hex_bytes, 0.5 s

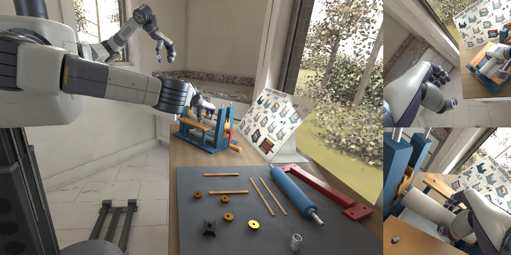R 85 326 971, 13 98 12, 72 -18 67, 38, tips 15 19 124, 24 72 125, 6 72 125, -9 40 59, -21 39 54. L -131 38 1071, 0 100 0, -88 0 -47, 42, tips 15 -18 125, 21 -75 125, 4 -76 125, -12 -76 122, -27 -78 109. Base. Camera 1258, 2 35 94, 100 -4 0

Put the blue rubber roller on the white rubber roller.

81A7FC7FE8008008007FC7EC64186981D90B82C8098FC8398037FD80D7FB8008008008008008008008008F1800800800800800800800800800800800800800800800800800800
